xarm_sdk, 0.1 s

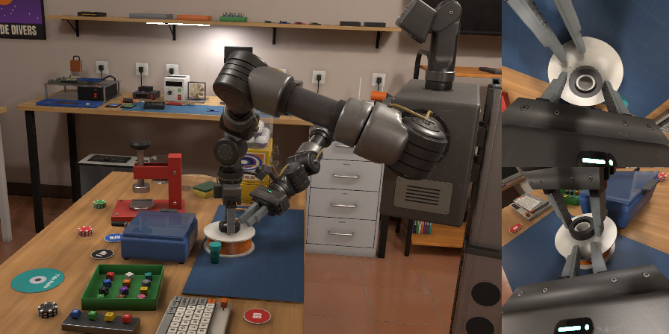R 505 39 68, 39 82 -42, 90 -43 0, 20. L 532 95 75, -1 0 -100, -49 87 0, 66. Camera -10 1337 643, 35 -89 -29, -93 -37 3
right.set_servo_cartesian([505.4, 39.1, 67.9, -179.9, -65.3, 64.3])
right.set_gripper_position(152)
left.set_servo_cartesian([532.4, 95.0, 74.6, 179.8, -0.4, -150.4])
left.set_gripper_position(509)

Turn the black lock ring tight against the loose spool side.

right.set_servo_cartesian([505.1, 39.3, 65.1, -179.8, -64.7, 64.3])
left.set_servo_cartesian([533.3, 95.5, 73.5, 179.8, -0.4, -120.4])
